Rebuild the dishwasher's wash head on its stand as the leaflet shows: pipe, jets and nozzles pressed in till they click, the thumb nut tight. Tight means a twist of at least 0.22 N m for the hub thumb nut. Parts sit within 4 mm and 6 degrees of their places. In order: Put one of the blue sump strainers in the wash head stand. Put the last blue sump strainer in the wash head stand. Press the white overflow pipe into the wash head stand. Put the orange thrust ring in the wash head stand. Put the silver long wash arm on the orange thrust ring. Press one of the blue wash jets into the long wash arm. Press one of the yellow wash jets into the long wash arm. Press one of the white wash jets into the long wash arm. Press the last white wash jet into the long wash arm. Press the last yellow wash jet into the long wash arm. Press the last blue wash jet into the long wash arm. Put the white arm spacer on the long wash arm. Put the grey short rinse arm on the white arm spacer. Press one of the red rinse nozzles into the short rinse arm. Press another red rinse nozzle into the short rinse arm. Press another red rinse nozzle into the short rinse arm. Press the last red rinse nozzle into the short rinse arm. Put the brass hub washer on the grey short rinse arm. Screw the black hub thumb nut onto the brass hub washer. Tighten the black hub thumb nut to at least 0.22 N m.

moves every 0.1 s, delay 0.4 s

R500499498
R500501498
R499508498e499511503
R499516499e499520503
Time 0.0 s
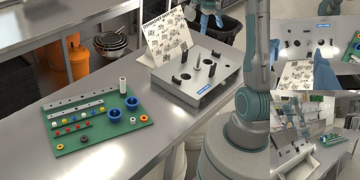C540 R592675576500600500409500459090e604580486

R499523499e499525503
R500525499e499524504
R500523498e499523503
R500520498e499522502
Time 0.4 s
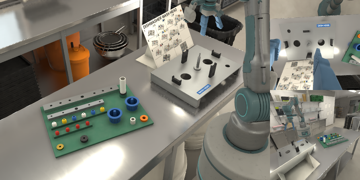C540 R592678576500600500409500459090e604581486

R500517498e499522501
R500512498e500521500
hold
hold
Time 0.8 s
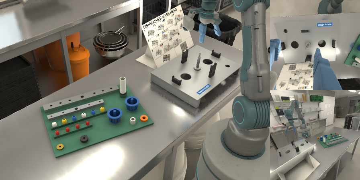C540 R592687576500600500409500459090e604591487

hold
hold
hold
R490501493500503500460
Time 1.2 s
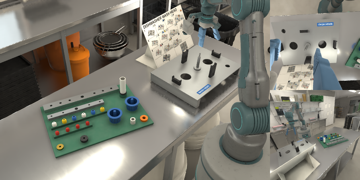C540 R592692576500600500409500459090e604598486

R479504487500507500460
R468508482500511500460
R462511478500514501460
R458515475500515501472
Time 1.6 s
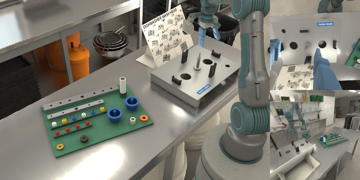C540 R592693576500600500409500459090e604598486

R457517474500516501500
R457518475500516501500
R457518475500516502500
R457518475500516502500
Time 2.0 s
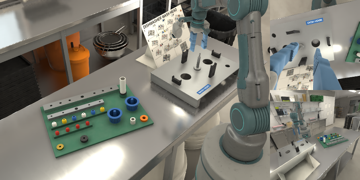C540 R578697569499600500403499476050e600596483

R458518475500515501500
R458519475500515501500
R458520475500516502500
R458520475501516502500
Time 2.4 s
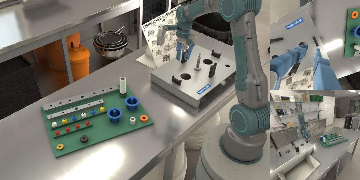C540 R559705558498600500400498500026e592596480

R458519475501515502500
R458519476500515502500
R459520476500515501500
R459520476501516501500
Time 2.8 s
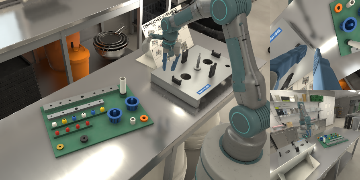C540 R543713550497600501402497520026e584597479

R458519476501516502500
R458518476501515502500
R460518476500515502500
R464516479500514502500
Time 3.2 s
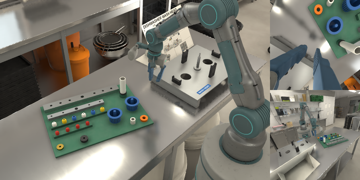C540 R523723538497600502411496545026e574601478

R471513483501512501500
R480508488501508501500
R488504491500504501500
R495500496500502501500
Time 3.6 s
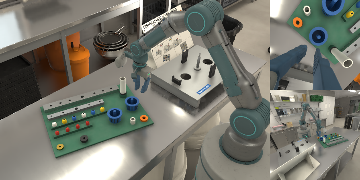C540 R505732528496600504423494564026e563606476

hold
R501499500
hold
hold
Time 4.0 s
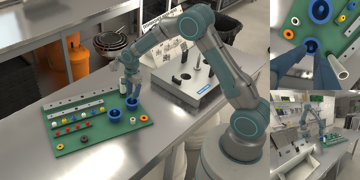C540 R496735524496600505431493572026e556609475

hold
R502498499
R503497499
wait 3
R502505498
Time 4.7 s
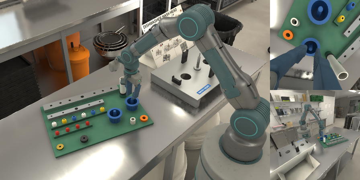C540 R496735524496600505431493572026e556610475

R503512497
R503516497
R503515498
R503511498
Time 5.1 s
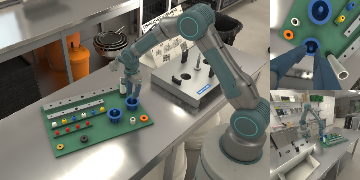C540 R496735524496600505431493572026e556609475

R503507498
R503503498500500501500
hold
hold
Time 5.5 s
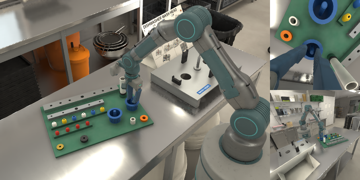C540 R497742523496600505431493572026e554612476

R501498500500500500474
hold
hold
hold
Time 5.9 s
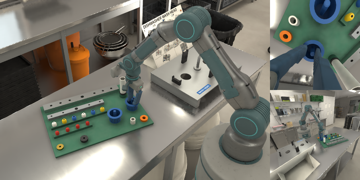C540 R497744523495600505431493572026e554612477

hold
hold
hold
R501495499
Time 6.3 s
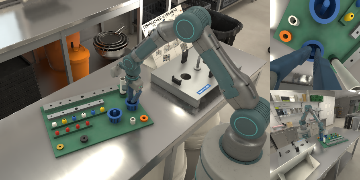C540 R497744523495600505431493572013e554612477

R501492499
R501493499
R502496500
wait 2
R509492505
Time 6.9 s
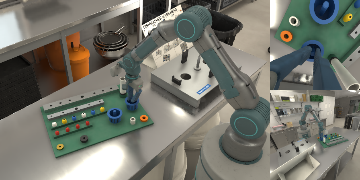C540 R497742523495600505431493572012e554612476

R518485512
R528477521
R534473526
R538471529
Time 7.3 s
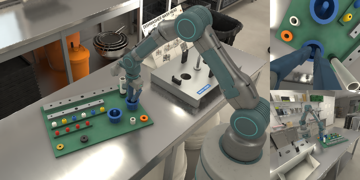C540 R498742523495600505431493572012e554611476

R539471530
R540472530
R540472530
R540472531
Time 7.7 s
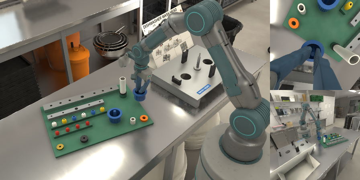C540 R510732532495600505431493572012e563606477

R541473531
R541475531
R541476532
R542476532
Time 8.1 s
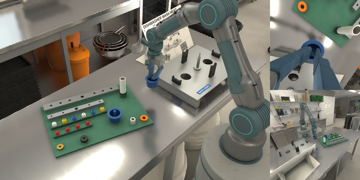C540 R526721545495600505431493572012e574601479

R542477532
R542478532
R542480532
R542482533
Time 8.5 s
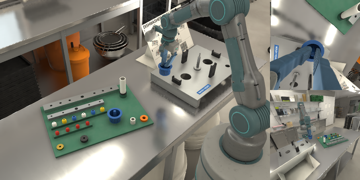C540 R544710559495600505431493572012e584599482

R542483533
R543485533
R544486533
R544489534
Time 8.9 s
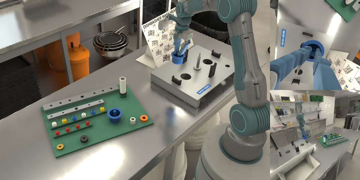C540 R560702571495600505431493572012e592599486

R544493534
R544498534
R544501534
R543507533
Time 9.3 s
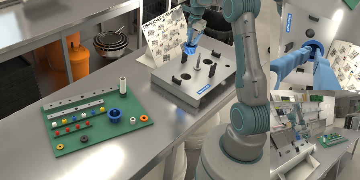C540 R581696588495600505431493572012e599603493

R541514531
R538523529
R534529527
R528535521
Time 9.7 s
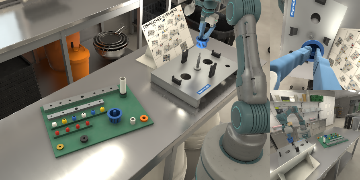C540 R597695601495600505431493572012e606612504

R521537516
R513530509
R507521504
R503511501
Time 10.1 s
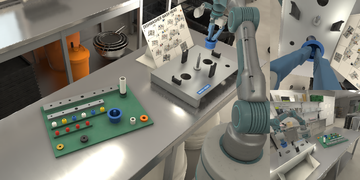C540 R616706616495600504431493572012e614628517

R501505499
hold
R500499498
hold
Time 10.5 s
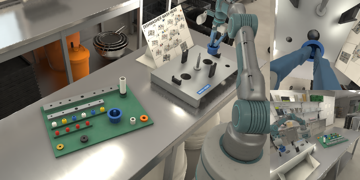C540 R621718620495600505431493572012e617638522

hold
hold
hold
R498498497
R497498497
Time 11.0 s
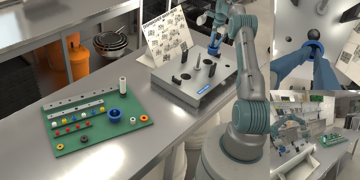C540 R622720620495600505431493572012e618639523

R497498497
hold
hold
hold
R494501490
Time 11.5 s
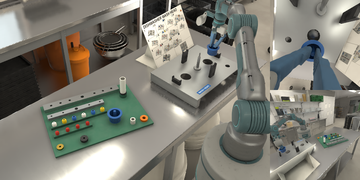C540 R621720620495600505431493572012e617638522

R488505482501500501500
R485507479
R487509482
R492512489500500500500
R496513494
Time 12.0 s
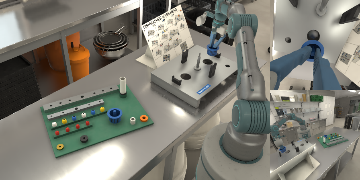C540 R620720619495600505431493572012e617636522

R499510497
R499506498
R499504498
R499504498
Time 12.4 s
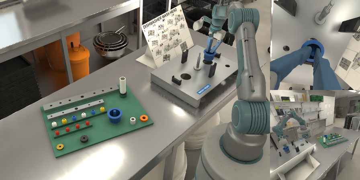C540 R615724612495600506431492572012e615629518

R500505498
R500504498
R500502498
hold
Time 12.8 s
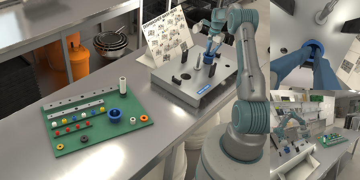C540 R615729612495600506431492572012e614630518

hold
hold
hold
R499502499
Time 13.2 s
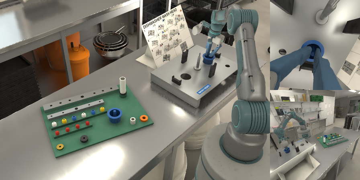C540 R615731612495600506431492572012e615631519

R499506499
R499512499
R500515499
R500515498
R500512498
R499508499
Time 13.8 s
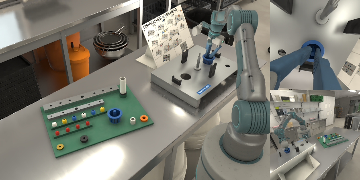C540 R615733612495600506431492572012e614632519

R499505498
R499502498
hold
hold
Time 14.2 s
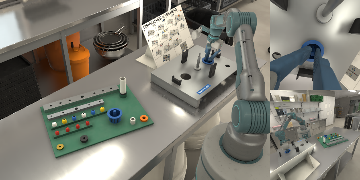C540 R615739612495600506431492572012e615635521

R500500498
R500499498500500500514
hold
hold
hold
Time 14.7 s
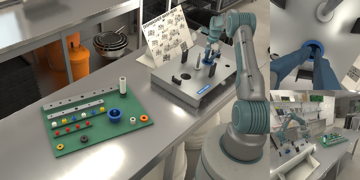C540 R615741612495600507431491572012e615636521

R499496498
R498488499
R497478500
R496464498
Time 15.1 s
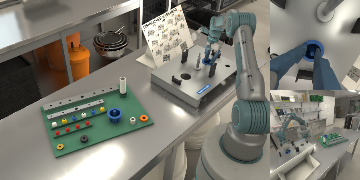C540 R615741612495600506431492572026e615636521

R494454495
R487450488
R479452482
R471459475
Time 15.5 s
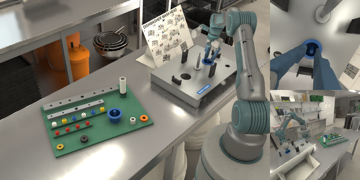C540 R615737612495600506431492572026e614634520

R465467470
R460477467
R458484465
R457490464
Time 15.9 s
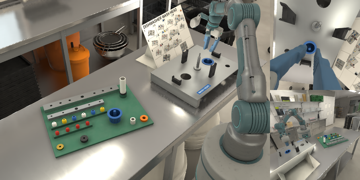C540 R608715607495600507431491572026e612622513

R456494463
R456499463
R456502463499500500500
R457503464
